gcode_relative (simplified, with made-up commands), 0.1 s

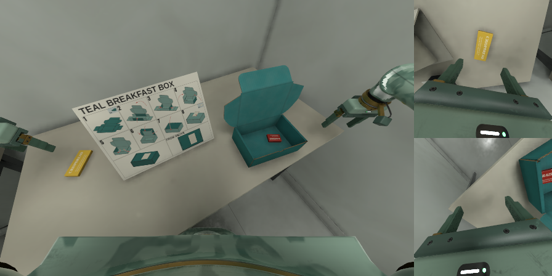R 524 -535 125, 11 0 -99, -1 100 0, 95. L 382 551 172, 19 0 -98, 1 100 0, 85. Base. Head 0 54. Camera 152 0 550, 58 0 -81, 0 -100 0

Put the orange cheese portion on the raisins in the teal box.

T2 G91 G1 X-0.9 Y0.0 Z-24.5
